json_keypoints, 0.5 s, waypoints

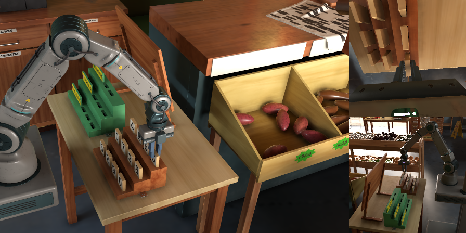R 515 -102 135, 0 -1 -100, 100 4 -1, 14. Base. Camera 44 -1117 1103, 38 72 -58, 90 -42 7
{"arm": {"points": [515.3, -100.9, 254.9, 497.9, -102.3, 135.0, 531.5, -101.1, 134.8]}, "base": [0.0, 0.0, 0.000]}

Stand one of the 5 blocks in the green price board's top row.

{"arm": {"points": [515.5, -101.0, 282.8, 504.9, -102.1, 162.9, 524.9, -101.4, 162.7]}}
